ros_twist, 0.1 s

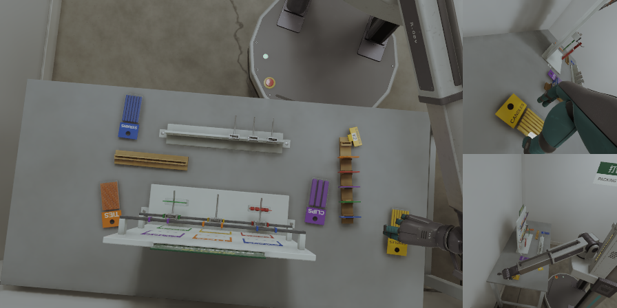R 608 324 782, -8 -2 -100, 23 -97 0, 70, tips 15 5 122, 23 90 123, 7 90 123, -8 31 78, -18 32 70. Base. Camera 689 -154 2066, -9 -3 -99, -35 94 0

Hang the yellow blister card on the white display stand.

twist: {linear: {x: 0.004, y: -0.003, z: -0.050}, angular: {x: 0.00, y: 0.00, z: 0.00}}
gripper: {position: 0.070}
thumb: {thumb_x: 0.000, thumb_y: 0.000, thumb_z: 0.000}
index: {index_x: 0.000, index_y: 0.000, index_z: 0.000}
middle: {middle_x: 0.000, middle_y: 0.000, middle_z: 0.000}
ring: {ring_x: 0.000, ring_y: 0.000, ring_z: 0.000}
little: {little_x: 0.000, little_y: 0.000, little_z: 0.000}
cmd_vel: {linear: {x: 0.000, y: 0.000}, angular: {z: 0.00}}
